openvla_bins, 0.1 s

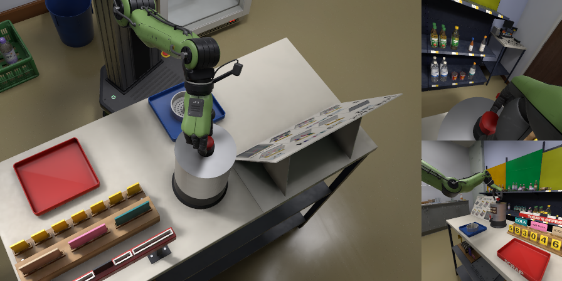R -10 2 1073, 11 52 85, -22 85 -48, 23, tips 15 20 124, 15 74 125, 6 43 73, -10 40 65. Base. Camera 2058, 9 -47 -88

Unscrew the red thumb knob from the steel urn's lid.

128 128 129 117 151 130 62 128 128 128 128 128 128 128 128 128 128 128 128 128 128 128
